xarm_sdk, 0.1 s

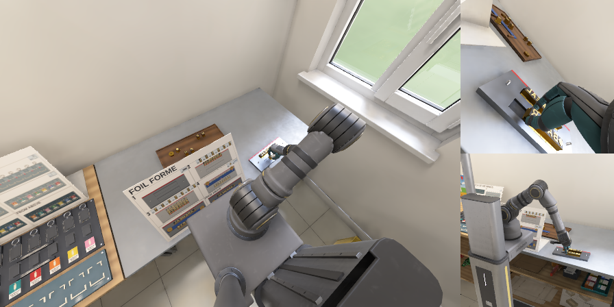R 242 -314 36, 12 1 -99, 99 9 12, 5, tips 12 26 105, 13 52 105, 6 37 56. Base. Head -34 58. Camera -4 118 767, 44 -30 -84, -57 -82 0
arm.set_servo_cartesian([242.0, -314.1, 36.2, 173.3, -0.1, 95.1])
arm.set_gripper_position(57)
arm.move_thumb(12.3, 26.4, 105.2)
arm.move_index(12.9, 51.8, 105.4)
arm.move_middle(5.6, 37.0, 56.5)
base.move(0.0, 0.0, 0.0)
head.move(-34.5, 57.6)

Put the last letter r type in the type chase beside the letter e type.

arm.set_servo_cartesian([240.4, -314.4, 34.9, 174.5, -0.1, 95.1])
arm.set_gripper_position(0)
arm.move_thumb(13.5, 33.8, 102.8)
arm.move_index(13.8, 45.1, 103.6)
arm.move_middle(5.5, 36.9, 56.3)
